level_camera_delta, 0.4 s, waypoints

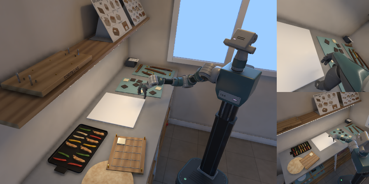R 64 924 1409, -6 100 -1, -52 -2 86, 62, tips 15 8 124, 24 85 126, 6 85 125, -10 40 66, -22 39 59. Base. Camera 1009, 2 53 84, 100 -3 0

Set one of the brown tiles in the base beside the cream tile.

R545501648500535496501t500500500i500500500m500500500r500500500l501500500 B500500500
